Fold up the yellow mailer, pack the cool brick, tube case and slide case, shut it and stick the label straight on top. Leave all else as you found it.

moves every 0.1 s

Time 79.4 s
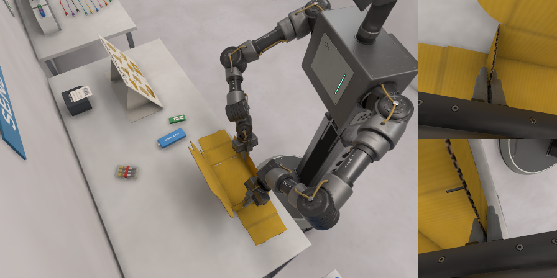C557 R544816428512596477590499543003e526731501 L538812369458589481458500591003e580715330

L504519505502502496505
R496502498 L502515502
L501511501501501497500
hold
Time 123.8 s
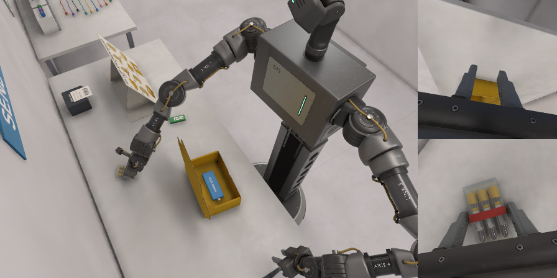C557 R403820412451587507515500599058e465722447 L563790312465587536418491443035e641697293

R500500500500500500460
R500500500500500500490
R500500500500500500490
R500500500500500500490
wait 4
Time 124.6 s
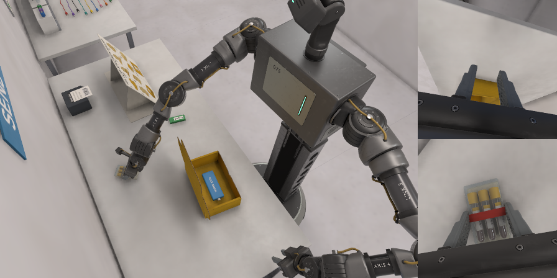C557 R403820412451587507515500599055e465722447 L563790312465587536418491443035e641697293

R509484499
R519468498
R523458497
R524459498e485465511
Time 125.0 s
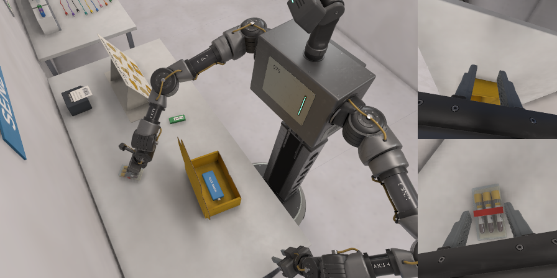C557 R409810411450586507515501599056e458713453 L563790312465587536418491443035e641697293

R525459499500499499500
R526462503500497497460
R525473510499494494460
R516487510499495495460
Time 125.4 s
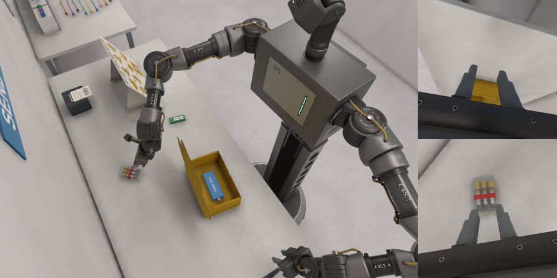C557 R420795413454589503509501600021e453700460 L563790312465587536418491443035e641697293

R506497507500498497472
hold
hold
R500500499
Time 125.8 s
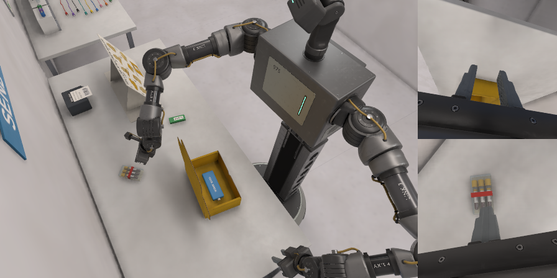C557 R420795414455589503509501600000e452699463 L563790312465587536418491443035e641697293

hold
hold
R502499490501504503540
R503498481502507506540
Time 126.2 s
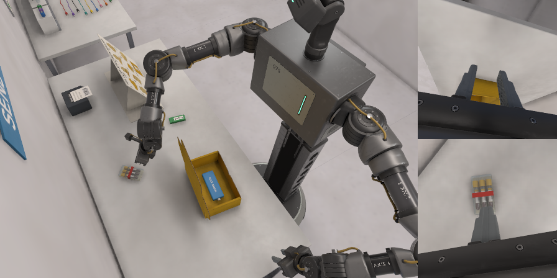C557 R421795413454589504511501599000e453700460 L563789313465587536418490443035e641697293

R504498482501506505540
R502499492501502502540
R500499500500500500540
R500500503500500500540
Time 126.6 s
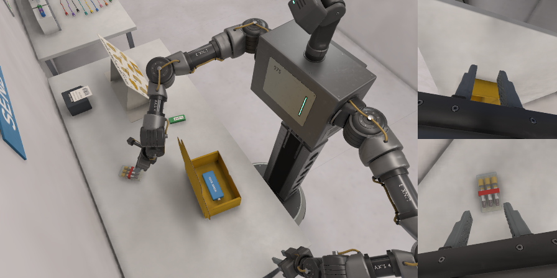C557 R422794408451587508515500599054e455701454 L563790312465587536418491443035e641697293

R499500502500500500528
R500500500500500500500
hold
hold
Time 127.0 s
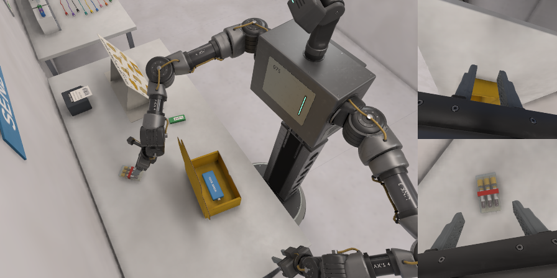C557 R422794408451587508515500599082e455701454 L563790312465587536418491443035e641697293

hold
hold
hold
hold
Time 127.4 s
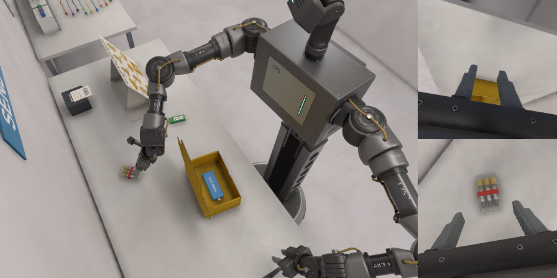C557 R422794408451587508515500599082e455701454 L563789312465587536418490443035e641697293

R491517501500504500500
R483534502500508500500
R479543503500509500500
R478540503500507501500
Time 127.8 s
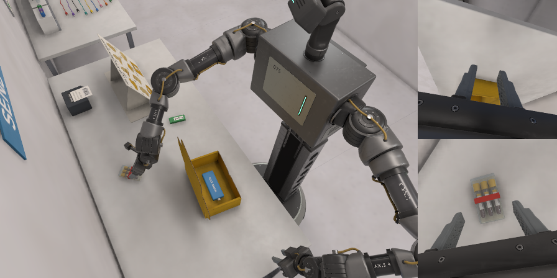C557 R415807409452587513525500597082e459710449 L563790312465587536418491443035e641697293

R482534504499504501500
R486528504
R488523504
R489520504500500500500
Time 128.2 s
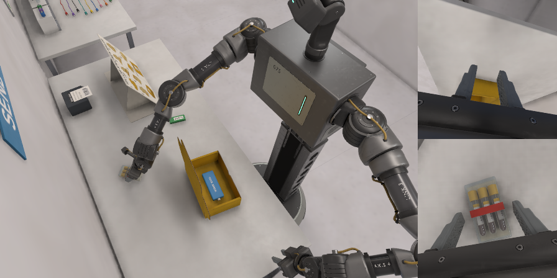C557 R409818411452587514528500596082e465720445 L563789312465587536418490443035e641697293

R493513502
hold
hold
R500499500500500501460
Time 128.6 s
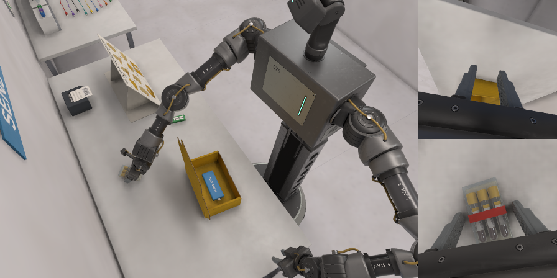C557 R408821411452587514528500596082e468724443 L563790312465587536418491443035e641697293

R499499500500500501460
R500500500500500500460
R500500501500500500460
R500501501500500500490
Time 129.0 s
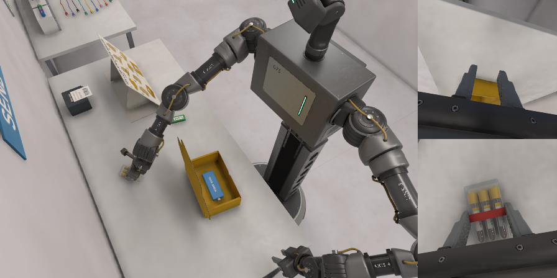C557 R408820411451586514528500596055e468724443 L563790312465587536418491443035e641697293

R500501500500500500490
R500501500500500500490
hold
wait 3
R510484498
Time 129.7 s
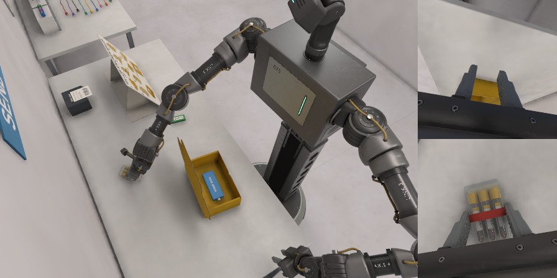C557 R408820411451586514528501596055e468724443 L563790312465587536418491443035e641697293

R519467495
R522456493
R524456494500500499500e485465508
R525457497500497497500e485464512
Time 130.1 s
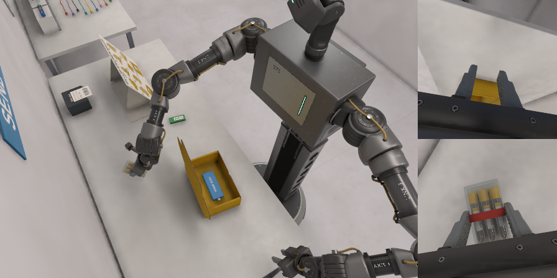C557 R416806408451586513527501596055e460711449 L563790312465587536418491443035e641697293

R526461503500493493500
R526476518499483486500
R526489531497472480500
R528496539495466477500
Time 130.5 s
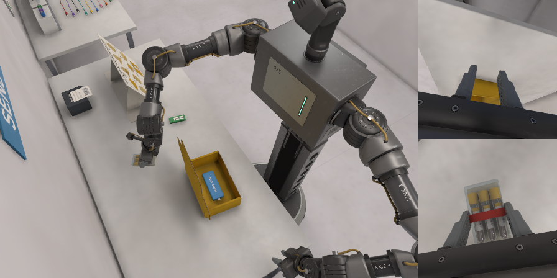C557 R427795414465594502504499600055e451699466 L563790312465587536418491443035e641697293

R530497538494464478500
R535497538493463480500
R539495538492462483500
R542492539491464487500e504493564
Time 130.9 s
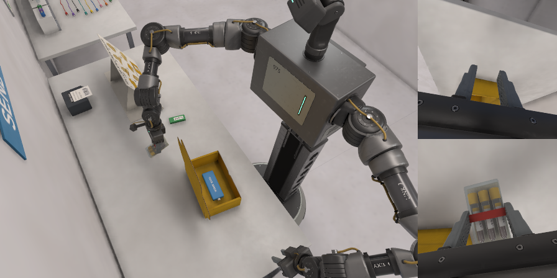C557 R440794430496599483456513589055e447696495 L563789312465587536418491443035e641697293

R544491541489466490500e508494561
R546491539488469494500
R548491535488471499500
R552491525487472504500
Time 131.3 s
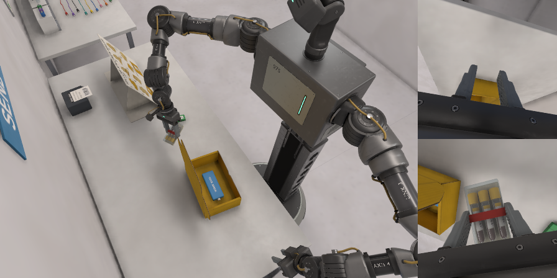C557 R461790447514594470421529554055e452694519 L563789312465587536418491443035e641697293

R554491513487472507500
R554494493487472510500
R550498476488473512500e497512488
R543502461490476511500e488514465
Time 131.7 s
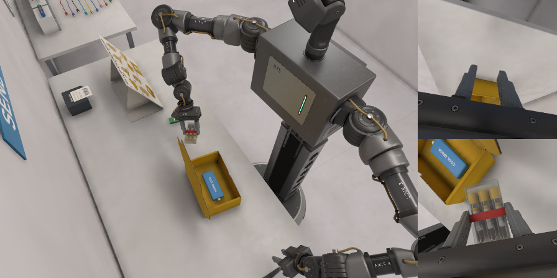C557 R480788445515591460405524519055e455698526 L563789313465587536418490443035e641697293

R536504454492478509500e485515452
R529505452493481507500e488516447
R524505454494484507500
R522505456495486506500
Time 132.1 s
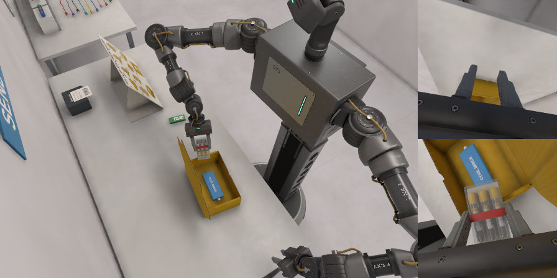C557 R493790426516588455401513490055e450704505 L563790312465587536418491443035e641697293

R520504459496487505500
R516504461496489505500
R513505463497491504500
R510505465498492503500e503504460
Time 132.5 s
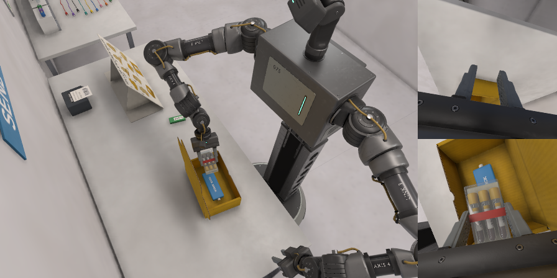C557 R501793407518587454404505472055e450709486 L563790312465587536418491443035e641697293

R509504467498493503500e504502462
R509504467498493503500
R509504469499493503500
R506502481499496502500
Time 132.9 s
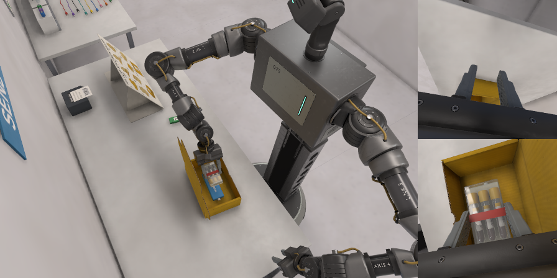C557 R505794394519587454407500462055e452710471 L563790312465587536418491443035e641697293

R502500493
hold
hold
hold
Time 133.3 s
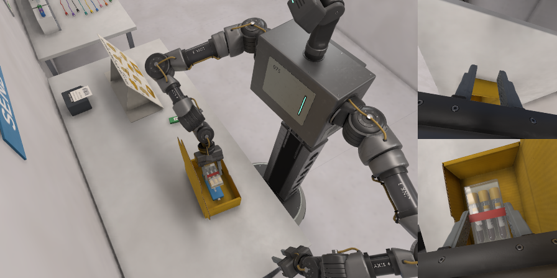C557 R505794394519586453407500462055e452711469 L563789312465587536418490443035e641697293

hold
R500517500
R499534501
R499542502
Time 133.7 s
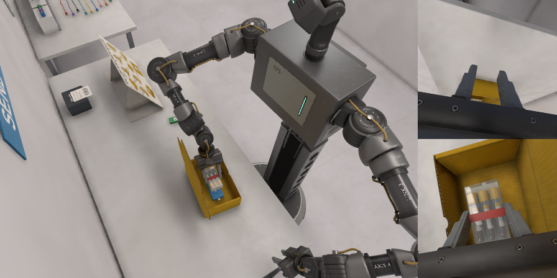C557 R505803394519587454407500462055e453716470 L563790312465587536418491443035e641697293

R499538501500500500500
R500530501
R501520500500500500514
R501510500
